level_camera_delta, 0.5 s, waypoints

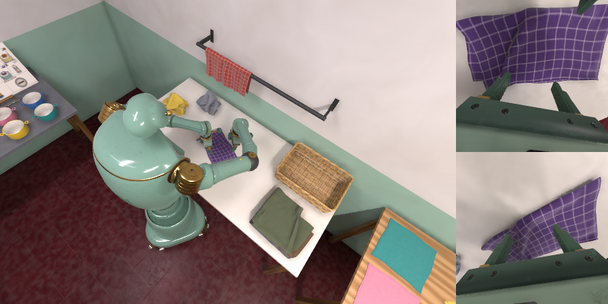R 97 1211 782, -16 99 1, 13 3 -99, 83. L -43 1215 761, 16 99 4, 15 2 -99, 83. Base. Camera 1288, 5 86 51, 100 -6 0

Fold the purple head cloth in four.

R488519512497477500505 L507518491499478500507 B500500500
